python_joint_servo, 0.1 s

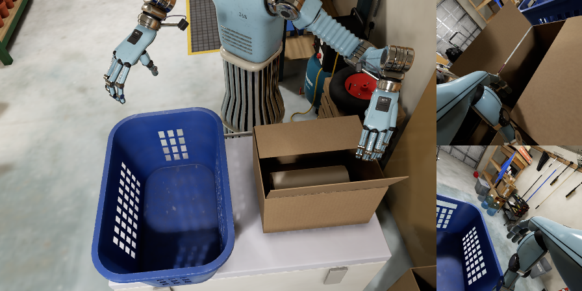R joints 104 35 -67 87 -119 87 -107, 596 55 490, 0 0 -100, 100 0 0, 108, tips 16 23 126, 25 155 127, 7 155 127, -11 156 122, -28 156 103. L joints -22 48 66 107 63 -99 -11, 214 607 279, -25 -8 -96, -91 -32 26, 108, tips 16 -23 126, 25 -155 128, 7 -155 127, -11 -156 122, -28 -156 103. Torso joints 544. Camera 975 764 1155, -42 -45 -79, -65 76 -9
right.servo_j([1.812, 0.618, -1.176, 1.521, -2.085, 1.510, -1.865])
right.gripper.move(0.108)
right.move_thumb(0.016, 0.023, 0.126)
right.move_index(0.025, 0.155, 0.127)
right.move_middle(0.007, 0.155, 0.127)
right.move_ring(-0.011, 0.156, 0.122)
right.move_little(-0.028, 0.156, 0.103)
left.servo_j([-0.382, 0.840, 1.157, 1.867, 1.103, -1.721, -0.198])
left.gripper.move(0.108)
left.move_thumb(0.016, -0.023, 0.126)
left.move_index(0.025, -0.155, 0.128)
left.move_middle(0.007, -0.155, 0.127)
left.move_ring(-0.011, -0.156, 0.122)
left.move_little(-0.028, -0.156, 0.103)
torso.move(0.544)

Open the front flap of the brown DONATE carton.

right.servo_j([1.812, 0.618, -1.176, 1.522, -2.085, 1.511, -1.865])
left.servo_j([-0.469, 0.867, 1.104, 1.888, 1.148, -1.709, -0.132])
